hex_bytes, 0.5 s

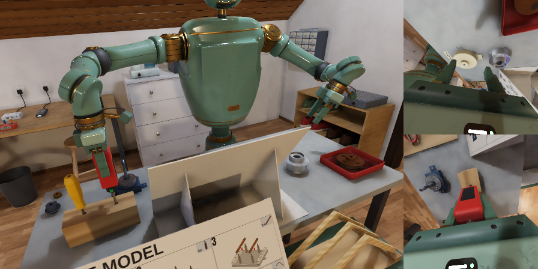R -277 321 507, 0 100 0, 37 0 -93, 42. L 426 357 852, -47 88 5, -13 -1 -99, 65. Base. Camera 516, -3 43 90, 100 6 0

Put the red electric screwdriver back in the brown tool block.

80380A89E800800800B5D800800800800800800695800800800
